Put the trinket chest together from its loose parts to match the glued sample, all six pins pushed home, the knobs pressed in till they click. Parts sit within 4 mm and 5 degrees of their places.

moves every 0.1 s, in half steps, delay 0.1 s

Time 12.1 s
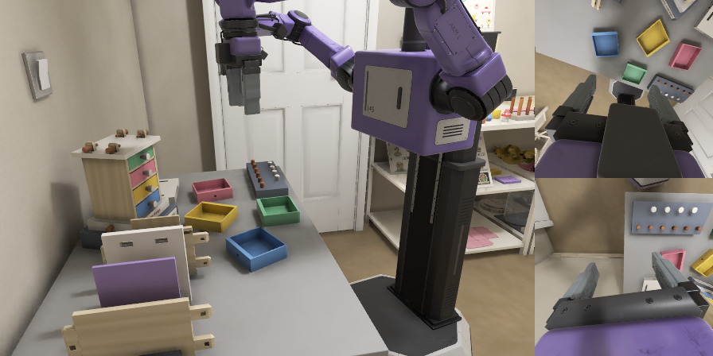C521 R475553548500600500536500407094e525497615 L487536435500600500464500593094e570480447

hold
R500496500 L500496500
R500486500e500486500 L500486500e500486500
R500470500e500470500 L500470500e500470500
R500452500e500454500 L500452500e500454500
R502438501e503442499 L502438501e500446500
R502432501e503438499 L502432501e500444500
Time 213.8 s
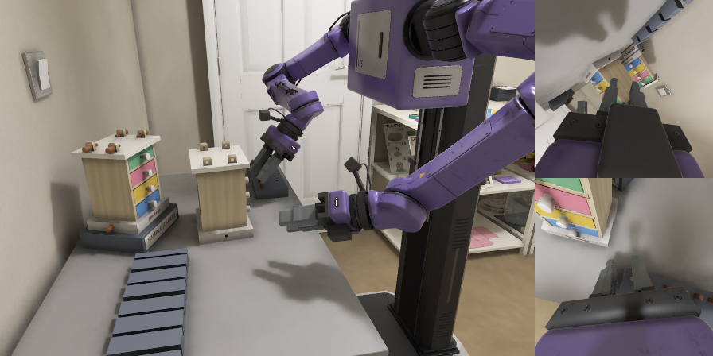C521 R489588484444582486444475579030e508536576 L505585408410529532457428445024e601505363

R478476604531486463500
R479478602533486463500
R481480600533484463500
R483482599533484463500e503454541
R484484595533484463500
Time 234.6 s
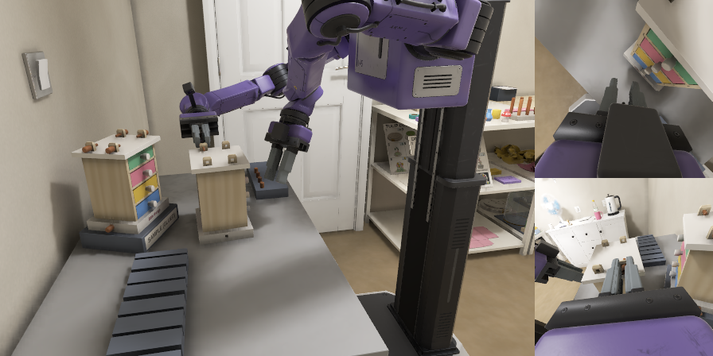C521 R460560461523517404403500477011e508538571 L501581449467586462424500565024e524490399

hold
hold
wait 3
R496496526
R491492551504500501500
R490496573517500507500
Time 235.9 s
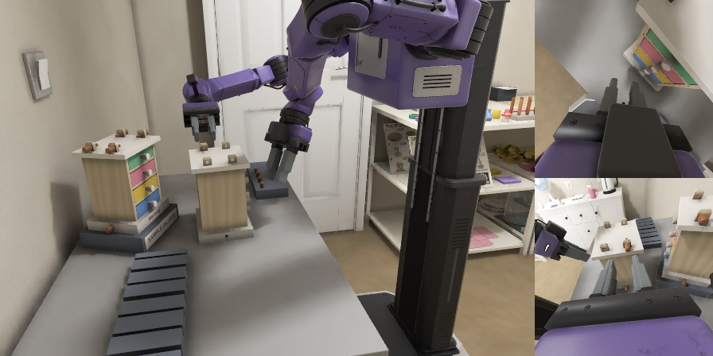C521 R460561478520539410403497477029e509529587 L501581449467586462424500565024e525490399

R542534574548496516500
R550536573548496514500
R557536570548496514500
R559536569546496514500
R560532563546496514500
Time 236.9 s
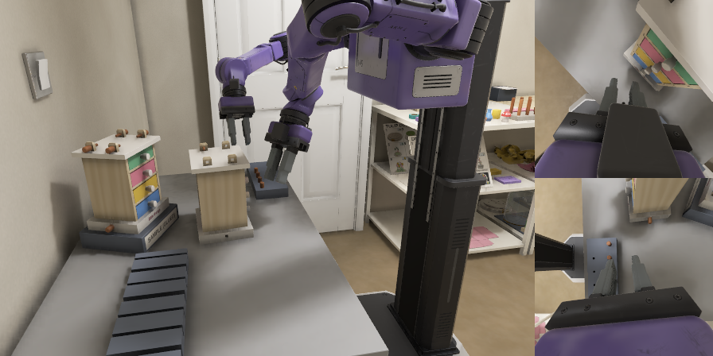C521 R482575504510588455405496470029e514511603 L501581449467586462424500565024e524490399

R538526537549498512500
R531526534549498512500
R524526528549498512500
R518526523549498512500
R511528520548498514500
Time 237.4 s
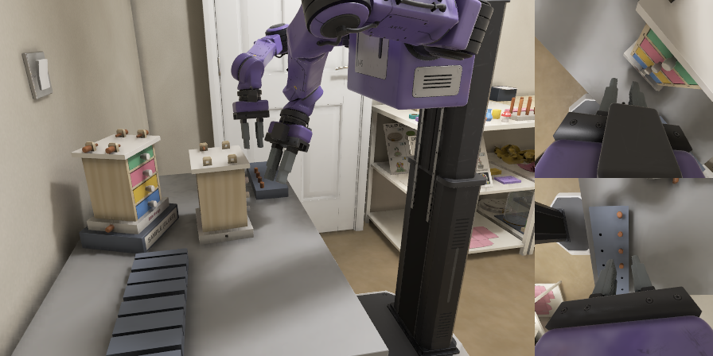C521 R488580511502599486405498468029e508505596 L501581449467586462424500565024e524490399

R507530517546498514500
R502536514539500511500
R500540512529500509500
R499534508517500505500
R499524504
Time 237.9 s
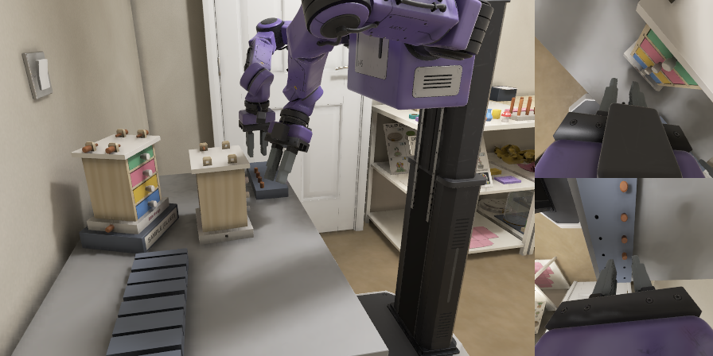C521 R489587515495599514406500467029e502503584 L501581449467586462424500565024e524490399

hold
hold
hold
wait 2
R500518502
R499538504
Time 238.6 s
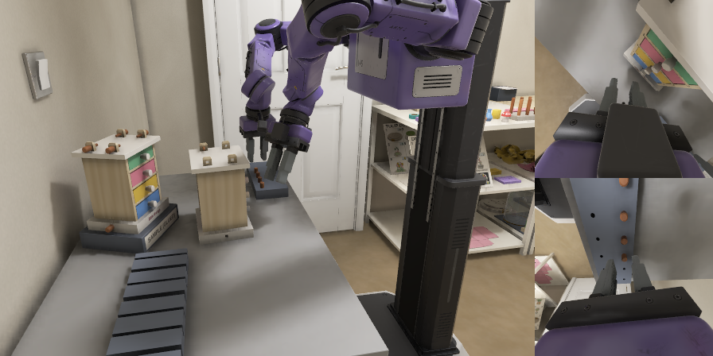C521 R489589515494599516406500467029e502504583 L501581449467586462424500565024e524490399

R499554506e501534496
R499556506500500500497e501536494
R499542504500500500496
R500526502500500500497
hold
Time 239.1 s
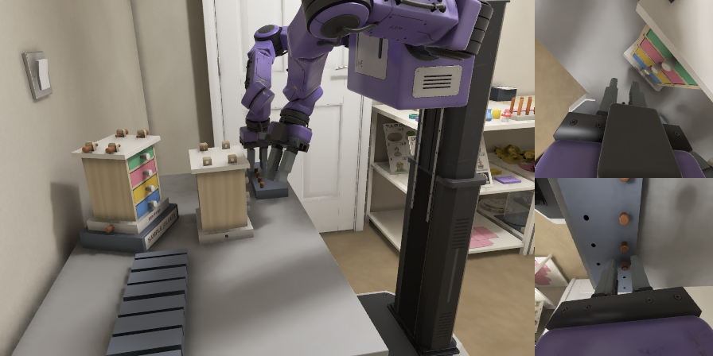C521 R489599516494599516406500467023e502509582 L501581449467586462424500565024e525490399

R500504500500500500497
R500502500
R500500500500500500497
hold
R500500500500500500497
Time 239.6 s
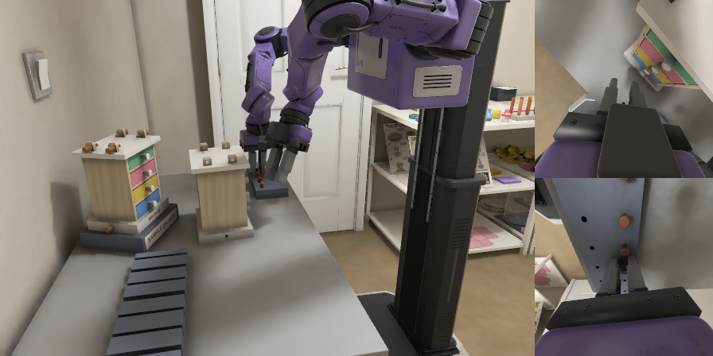C521 R489600516494599516406500467017e502510582 L501581449467586462424500565024e524490399

hold
R500500500500500500497
hold
R500500500500500500497
hold
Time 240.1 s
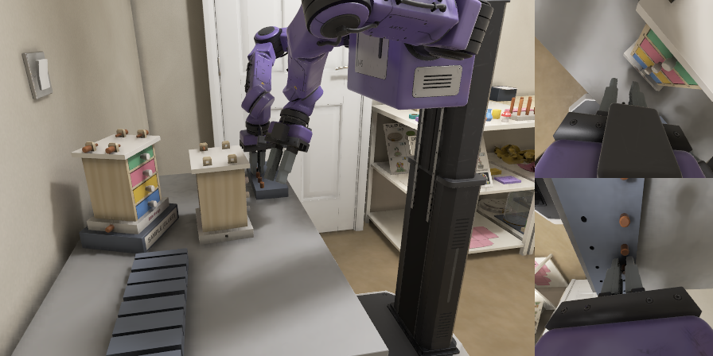C521 R489600516494599516406500467012e502510582 L501581449467586462424500565024e524490399

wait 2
R500476500
R500454500498500500500
R500436498492500499500
R503436496484500497500
R503448494473498493500
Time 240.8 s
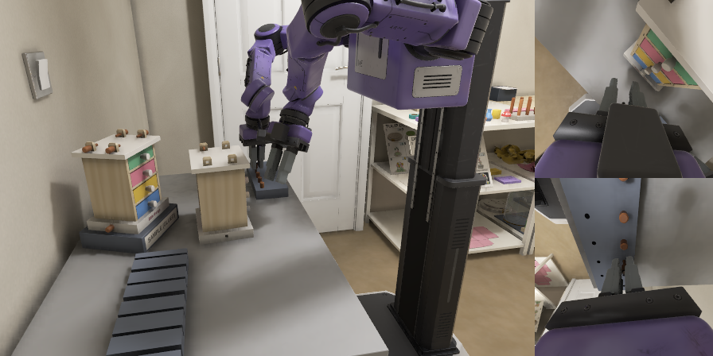C521 R489593516495599514406500467011e503506586 L501581449467586462424500565024e524490399

R502462490463498492500
R500474490455498488500
R498478488451500490500
R496480487449500487500
R492478485449500489500
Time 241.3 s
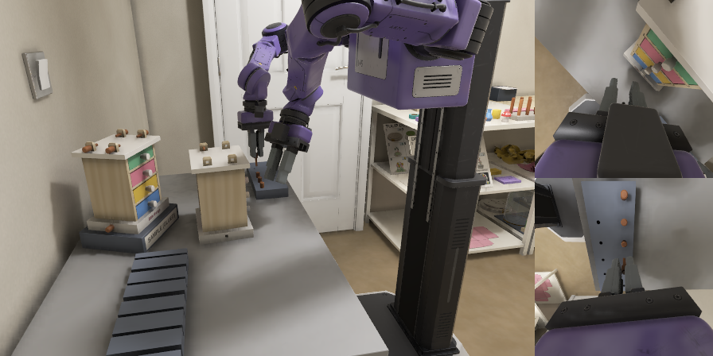C521 R489586514501599487406497466011e511508600 L501581449467586462424500565024e525490398

R489478484449500489500
R485476483451502490500
R481474481451502488500
R477472478451502488500
R472470471449502487500e524530516
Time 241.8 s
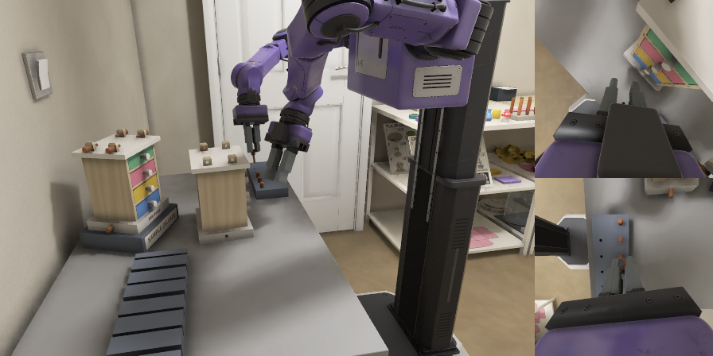C521 R487581510508589454405493469011e519511608 L501581449467586462424500565024e525490398

R467466466449502487500
R463464457450504485500
R460460451450504485500
R457456440450504483500
R457452432450504483500
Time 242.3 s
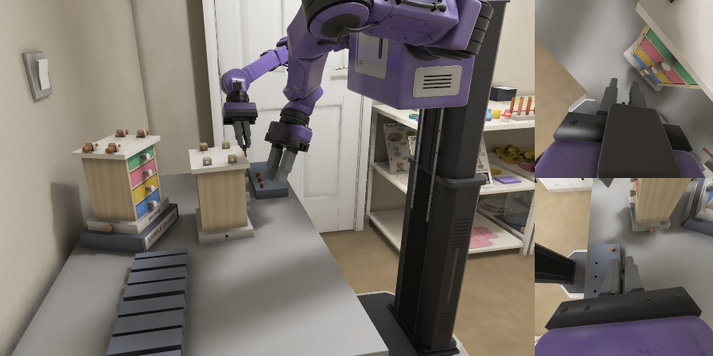C521 R480574502515567427404492473011e520518607 L501581449467586462424500565024e525490399

R458450422452502482500
R462450412452502482500
R469452406452502482500
R476456401453502480500
R488464401459502481500
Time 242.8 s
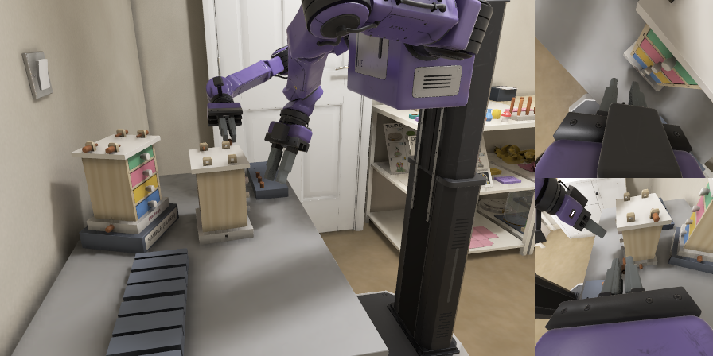C521 R472564486521537409403496476011e515529596 L501581449467586462424500565024e525490399

R497474408466502484500
R503484432477502490500
R503492460
R503496482
hold
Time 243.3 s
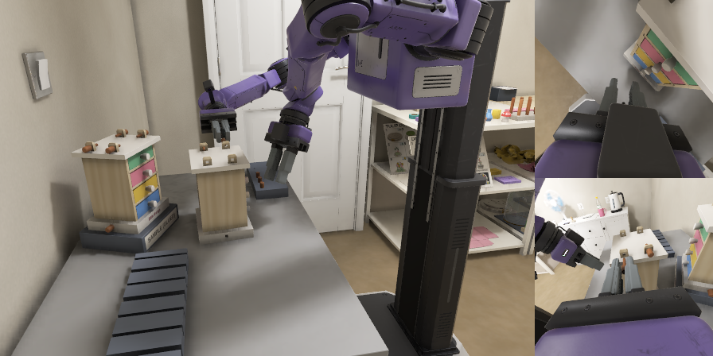C521 R471560471522517404403500477011e513536587 L501581449467586462424500565024e525490399

hold
hold
hold
R500500498
R501498494
R504498489
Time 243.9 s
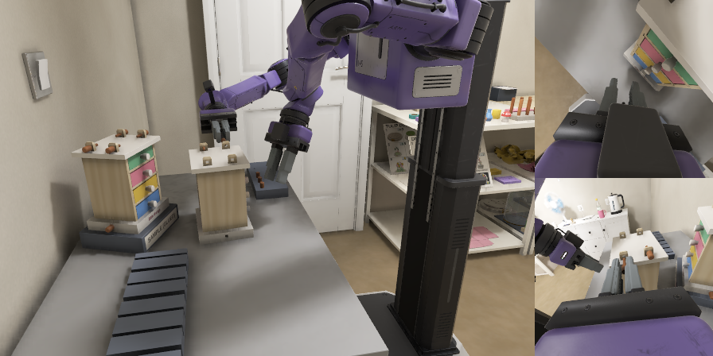C521 R471560471522517404403500478011e512536587 L501581449467586462424500565024e525490399

R505498485
R505498481
R506498477
R507500473
R507500471
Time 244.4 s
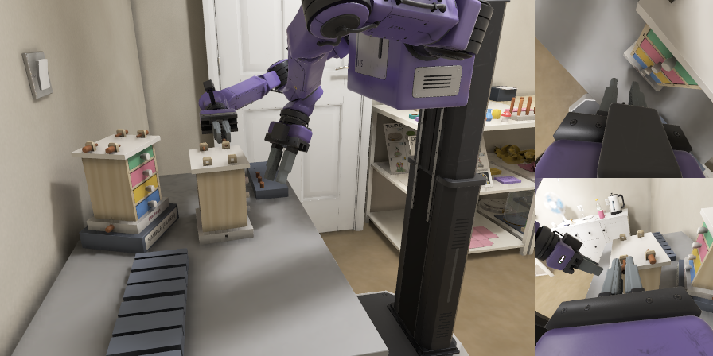C521 R472559467522517404403500477011e512536584 L501581449467586462424500565024e525490399

R506500477
R505500485
hold
R501500496
hold
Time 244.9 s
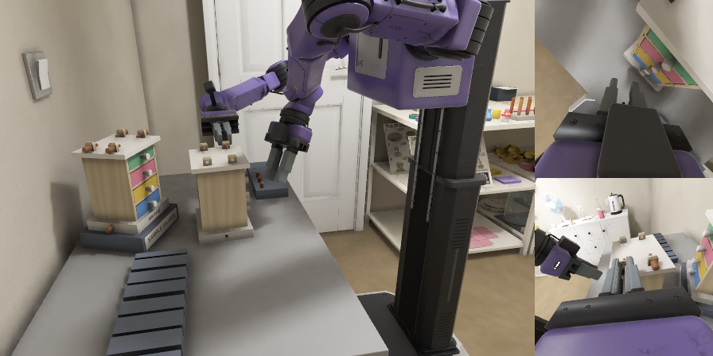C521 R473560463522517404403500477011e511537582 L501581449467586462424500565024e525490399

hold
hold
R500500500500500500510
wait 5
R494494525 L497494540500498500505
R483486550502504500500 L493490578498498502500
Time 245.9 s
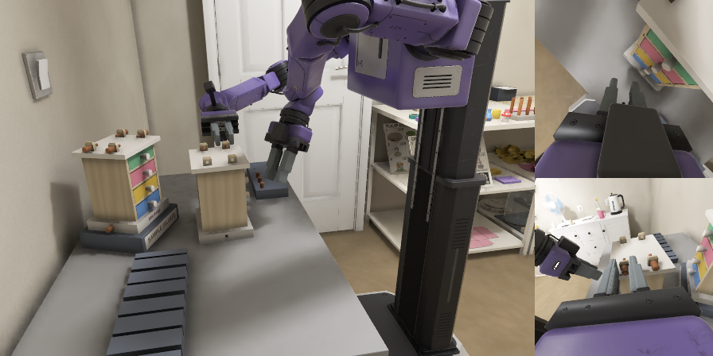C521 R473560463522517404403500477021e511537582 L501581449467586462424500565024e524490399

R458468570508516499500 L489486614495498503500
R435450574514528500500 L489488628
R416430567520536499500 L488494630
R408420553522540500500 L489502628
R400412540525540498500 L485516623502502498500
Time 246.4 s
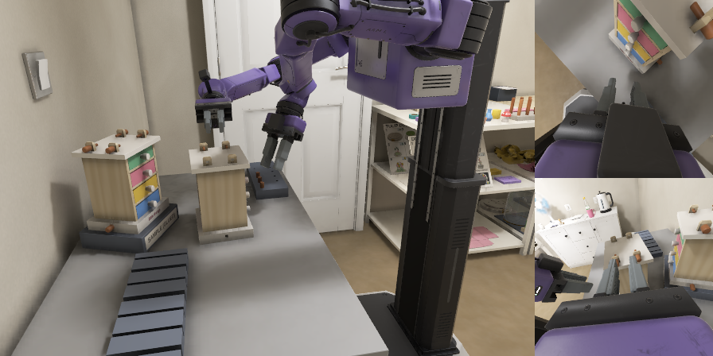C521 R462551476508525403400501492021e512527593 L499579472467585459423501564029e516492423

R397412531527540498500 L482530617504502499500
R394410527527540496500 L483544590505502497500
R399414521525538494500 L482550558504502499500
R427436514519528495500 L488542524504502499500
L493528505e498526502
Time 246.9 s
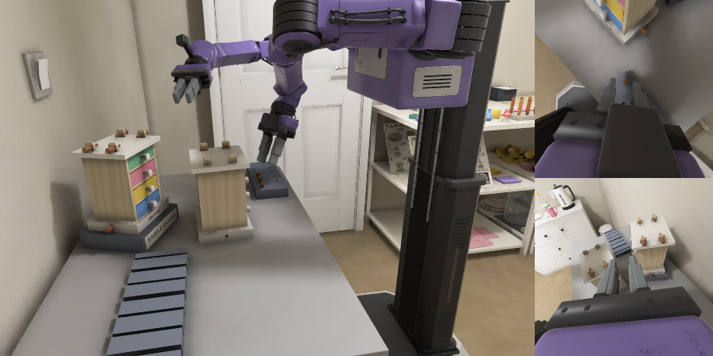C521 R442534482484542411402503519021e507509593 L496586491468586461424501565029e514500438

Le501518492
L498504500
R500498502500502502500
hold
hold
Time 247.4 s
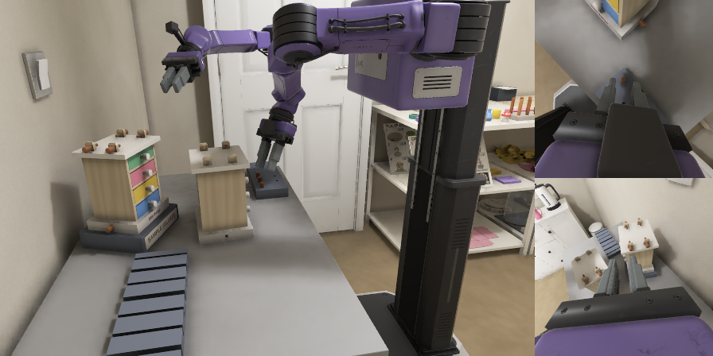C521 R439531483480545413403503524021e506507593 L495588491468587462424500565029e514502437

hold
hold
hold
R500500500 L497518495
L495536493500498500500
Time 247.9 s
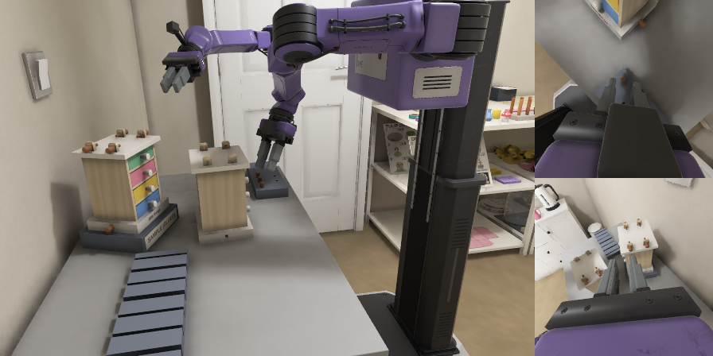C521 R439531483479545413403502524021e507507593 L495589491467587462424500565029e514503437

L492552488
L492554488500498500497
L493542491502500500496
L497526495500500500497
L498512498
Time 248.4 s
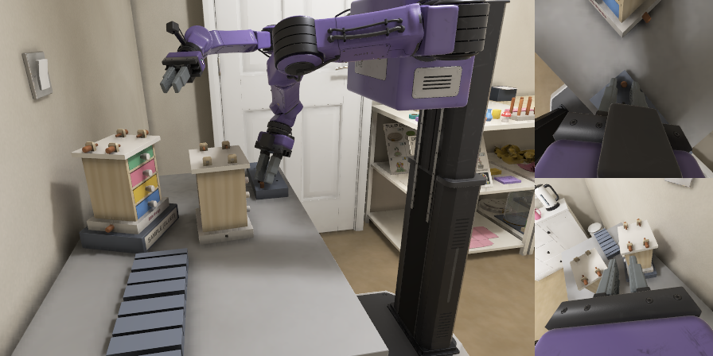C521 R439531483479545413403502524021e506507593 L494598489468587462423500564023e514508437

L500504500500500500497
hold
L500500500500500500497
hold
L500500500500500500497
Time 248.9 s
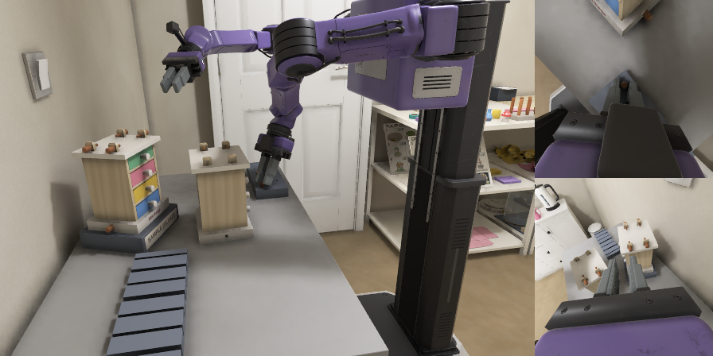C521 R439531483479545413403502524021e506507593 L494599489468587462423500564017e514509438

hold
L500500500500500500497
hold
L500500500500500500497
hold
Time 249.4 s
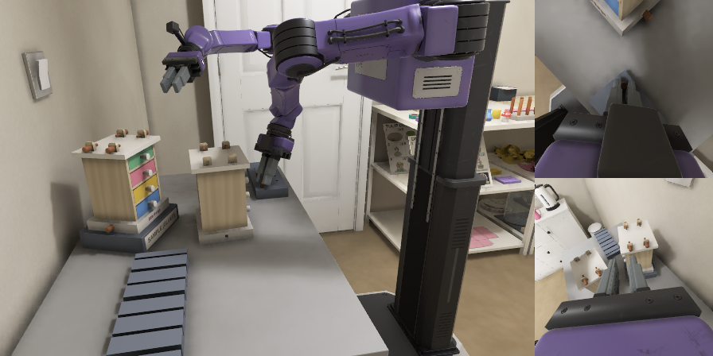C521 R439531483479545413403502524021e506507593 L494599489468587462423500564011e514509438

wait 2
L500478500
L500454498502500500500
L501430496504500501500
L504420489511498498500
L509418473521494495500
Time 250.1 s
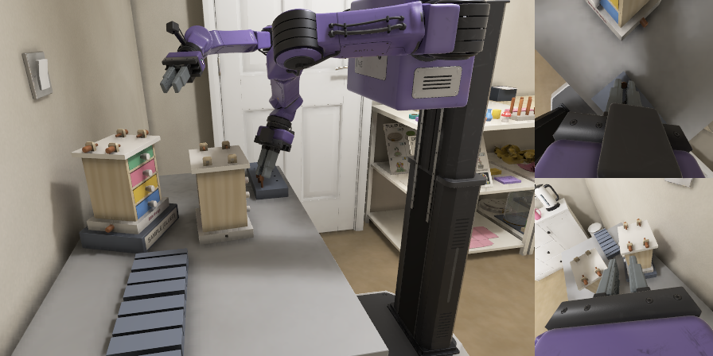C521 R439531483479544413403502524021e506507593 L494590489468587464423499564011e514503434

L516418456534492492500
L519428436542488491500
L522440420544488489500
L522458406546486490500e574518316
L519472400546486490500
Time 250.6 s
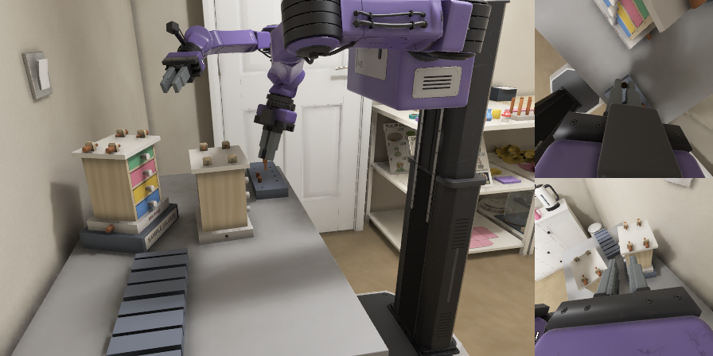C521 R439531483479545413403502524021e506507593 L497576476475596487419487557011e521498404

L516488391546484492500
L513500387544484491500
L508512382544482491500
L504520381544482489500
L498528382544480489500
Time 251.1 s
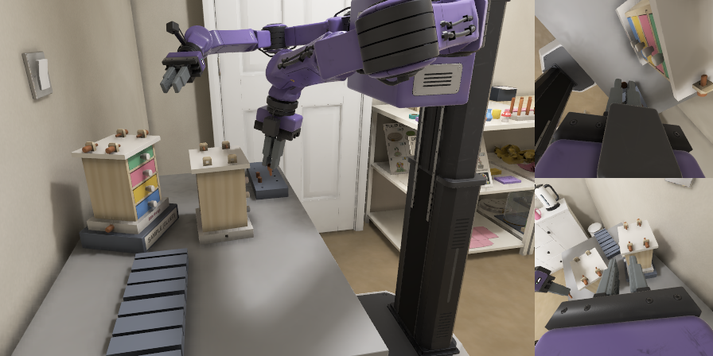C521 R439531483479545413403502524021e507506593 L500576454482597515412477542011e548505373

L489534385544480491500e641522437
L482540388544478491500
L478544391544478491500
L471546398542478489500
L468548403542478489500
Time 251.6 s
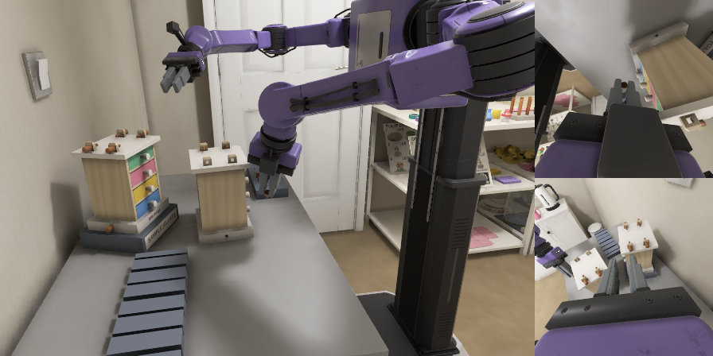C521 R439531483479545413403502524021e507507593 L496584432484589542406474521011e571508364

L462550414542478489500
L458550422543478487500
L456550436543478487500
L454550446541478487500
L454548460541478485500
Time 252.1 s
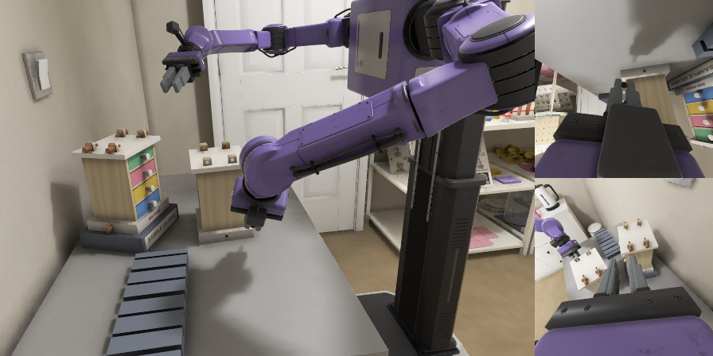C521 R439531483479545413403502524021e507507593 L488594416484575564402480499011e569513365

L452546472541478485500
L453542488541478485500
L457538505541480485500
L463530526535482484500
L471524540529486487500
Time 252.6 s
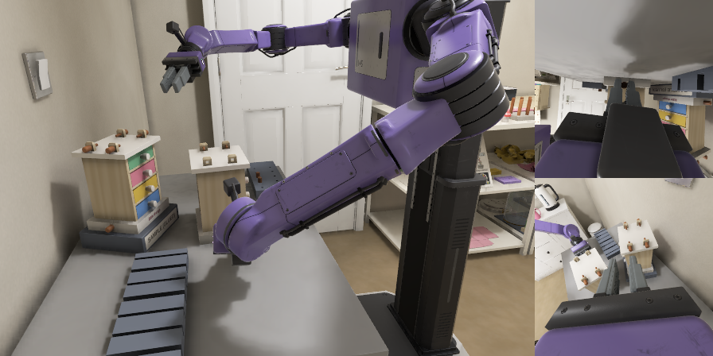C521 R439531483479545413403502524021e507507593 L479602414482556581402494482011e559524371

L479514539520490491500
L489506527
hold
L499500504
hold
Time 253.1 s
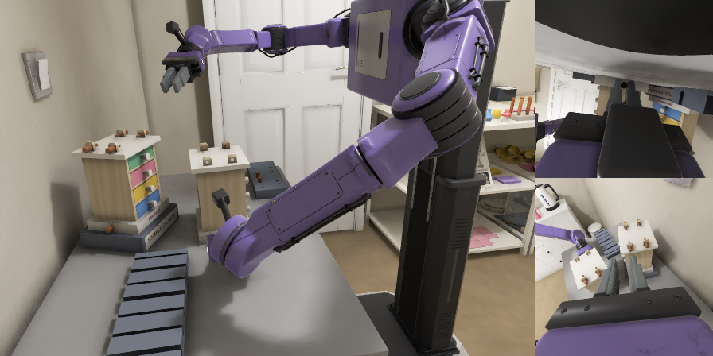C521 R439531483479545413403502524021e506507593 L477604419480550585403500477011e556528374

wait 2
L500498502
L499498506
L498498510
L498500514
L495500519
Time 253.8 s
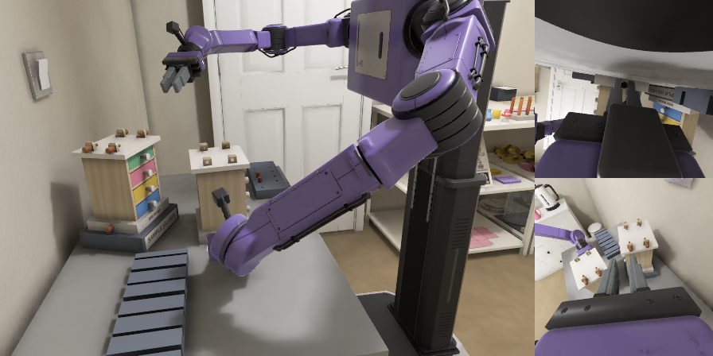C521 R439531483479545413403502524021e506507593 L476604420480550584403500477011e556528374

L494500523
L493500527
L493500527
L494498525
L497498520
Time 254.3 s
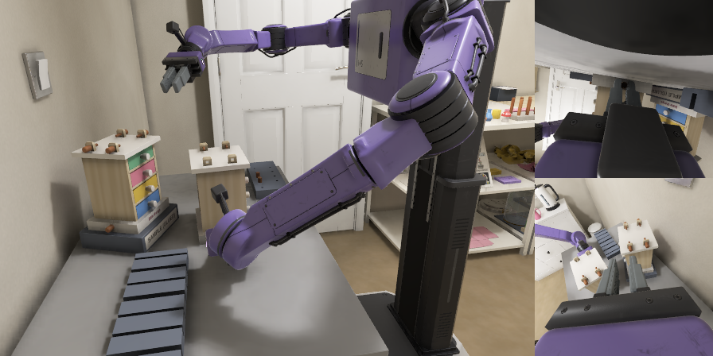C521 R439531483479545413403502524021e506507593 L475604425480550584403500477011e555528375

hold
hold
L500500502
hold
hold
L500500502500500500510
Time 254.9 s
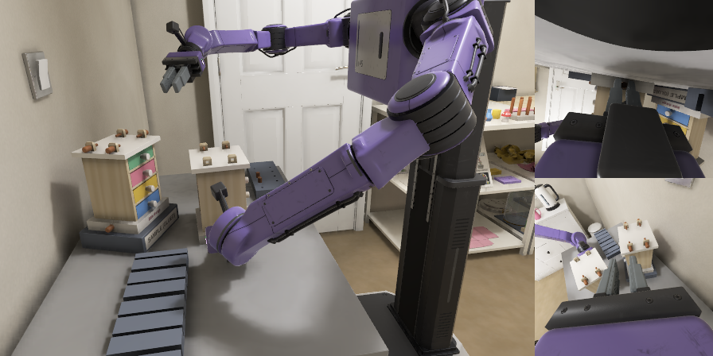C521 R439531483479545413403502524021e506507593 L475604427480550584403500477011e554528375

hold
hold
hold
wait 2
L508486479
L519470459498500500500
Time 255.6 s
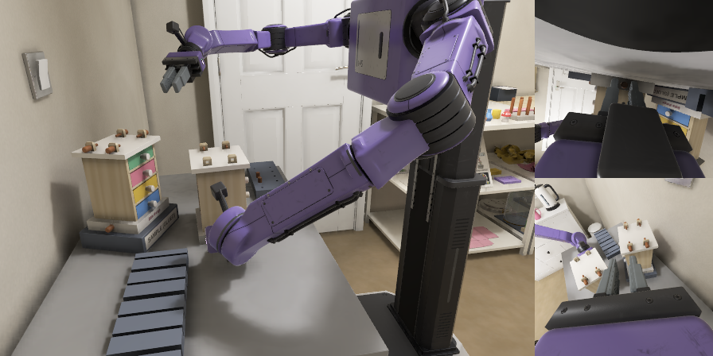C521 R439531483479545413403502524021e507507593 L475604427480550584403500477021e555528375

L548446453488504498500
L577430464476506496508
L599422492466508494500
L605420518461508493500
L600428545455508490500
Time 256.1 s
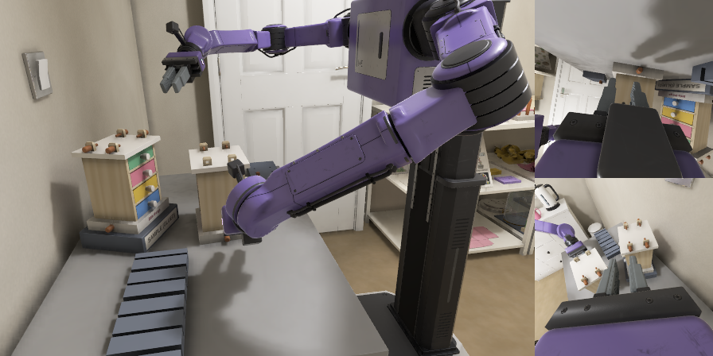C521 R439531483479545413403502524021e506507593 L489591421484563576402499480029e569514365

L588436568453506488500
L572446587452504486500
L556452601452502486500
L540460614453500488500e441496512
L528466622453498488500
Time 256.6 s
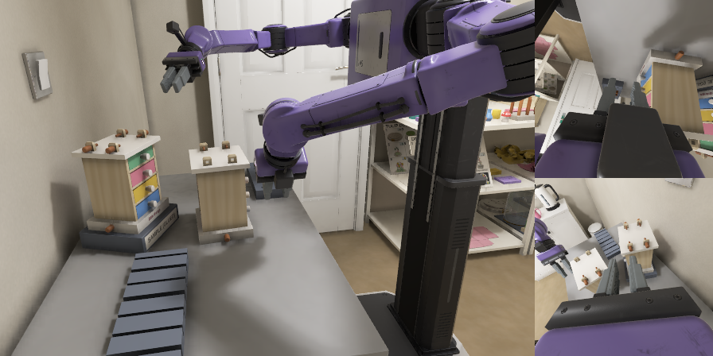C521 R439531483479545413403502524021e506507593 L504580438493585552401502483029e573507363

L513474628455496488500
L500478630455494488500
L488486630457494489500
L480492630459494489500
L474498631461492489500
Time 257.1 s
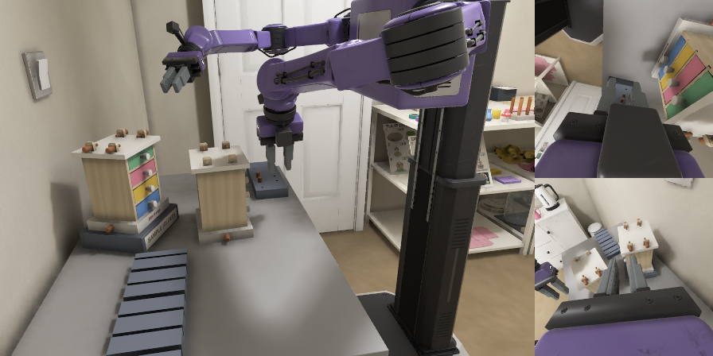C521 R439531483479545413403502524021e506507593 L504576464500597524402505479029e542506378

L468502630463492492500
L462510629463492494500
L456520626465490494500
L453532624464490496500
L454544614466488498500
